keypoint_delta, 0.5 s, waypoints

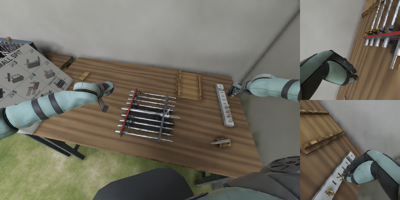R 465 512 450, -1 100 0, 14 0 99, 0, tips 13 34 105, 17 45 105, 3 44 105. L -204 467 419, -24 91 34, -49 19 -85, 3, tips 13 -32 105, 18 -47 105, 3 -47 105. Base. Camera 613, 1 78 63, 100 -2 0

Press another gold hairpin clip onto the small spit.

R409454492507499499496499499t501509497i500493497m500496498 L500500500497501496502499503t501500500i500500500m500501500 B500500500
